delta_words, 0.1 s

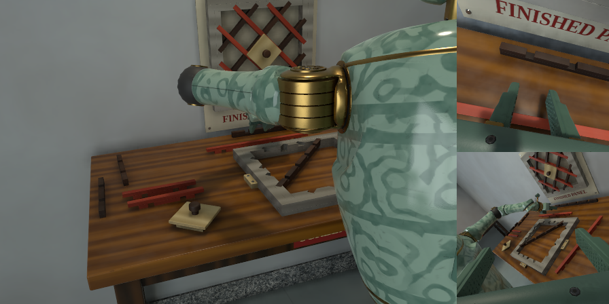R 716 155 927, -93 15 34, 37 39 84, 110. L 77 432 1229, -20 72 66, 96 0 30, 37. Base. Camera 484, -2 38 92, 100 5 0

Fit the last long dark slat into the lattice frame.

R right 0 L right 36 up 11 away 41 tipaway 5 cw 1 tipleft 2 B500500500
